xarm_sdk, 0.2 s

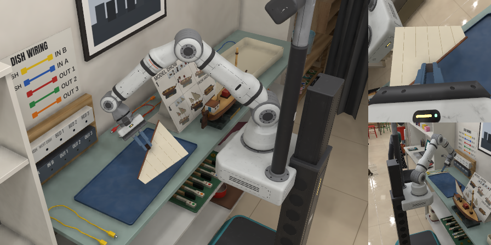R 412 305 178, -61 -13 -78, 36 83 -42, 15. Base. Camera -425 1306 1224, 45 -68 -58, -83 -55 0
arm.set_servo_cartesian([412.0, 305.0, 177.7, -151.8, -27.8, 142.6])
arm.set_gripper_position(114)
base.move(0.0, 0.0, 0.0)

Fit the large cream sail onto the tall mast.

arm.set_servo_cartesian([396.7, 260.2, 200.3, -145.8, -23.0, 133.1])
arm.set_gripper_position(0)
